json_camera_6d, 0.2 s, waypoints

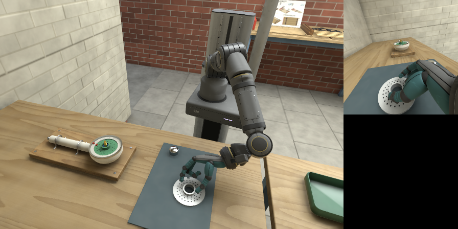R 52 195 564, -53 83 -13, -76 -40 51, 27, tips 13 12 105, 13 66 106, 5 37 62. Base. Camera 518, 3 -81 -59
{"arm": {"position": [0.052, 0.195, 0.564], "rotation": [-0.374, -0.376, -0.848, -0.758, -0.403, 0.513], "gripper": 0.027, "thumb": [0.013, 0.012, 0.105], "index": [0.013, 0.066, 0.106], "middle": [0.005, 0.037, 0.062]}, "base": [0.000, 0.000, 0.000]}

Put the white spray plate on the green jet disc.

{"arm": {"position": [0.051, 0.205, 0.569], "rotation": [-0.373, -0.378, -0.847, -0.759, -0.401, 0.513], "gripper": 0.028, "thumb": [0.013, 0.012, 0.105], "index": [0.013, 0.067, 0.106], "middle": [0.005, 0.036, 0.062]}, "base": [0.000, 0.000, 0.000]}
